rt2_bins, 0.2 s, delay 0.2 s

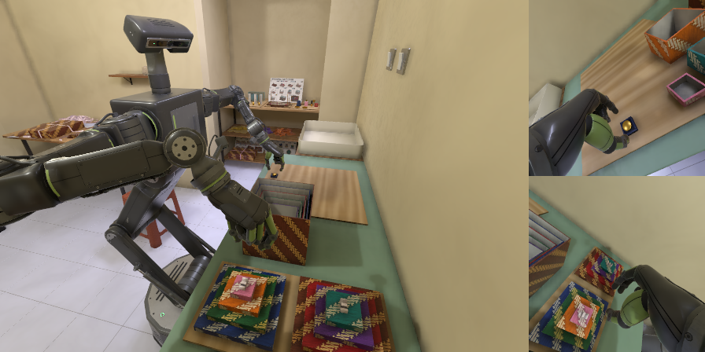R 453 -382 238, -1 0 -100, 100 0 -1, 38, tips 15 20 124, 24 74 126, 6 73 125, -10 40 66, -22 39 60. L 355 317 54, 0 -1 -100, -100 -1 0, 29, tips 15 -16 124, 15 -77 125, 6 -44 74, -10 -40 66, -22 -39 60. Base. Camera 574 -729 581, -22 85 -47, 97 25 0

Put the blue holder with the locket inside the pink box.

0 128 128 128 128 128 128 155 128 128 128 128 128 128 128 128 128 128 128 128 128 128 128 128 127 120 128 128 128 177 128 128 128 128 128 128 128 128 128 128 128 128 128 128 128 128 128 128
